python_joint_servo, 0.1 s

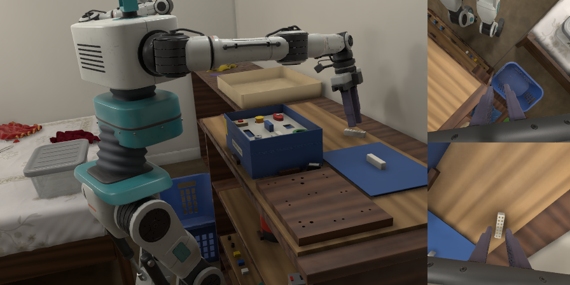R joints 86 24 -94 40 -100 84 -84, 641 -340 62, 4 -20 -98, 98 19 0, 32. L joints 118 70 -103 118 105 -98 75, 375 319 215, 0 0 -100, -46 89 0, 25. Torso joints 350. Base. Camera -472 -1097 510, 54 76 -35, 79 -61 -10
right.servo_j([1.497, 0.422, -1.649, 0.699, -1.738, 1.473, -1.461])
right.gripper.move(0.032)
left.servo_j([2.063, 1.224, -1.795, 2.061, 1.829, -1.703, 1.309])
left.gripper.move(0.025)
torso.move(0.350)
base.move(0.000, 0.000, 0.000)

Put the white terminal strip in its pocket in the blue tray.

right.servo_j([1.486, 0.413, -1.650, 0.684, -1.741, 1.460, -1.463])
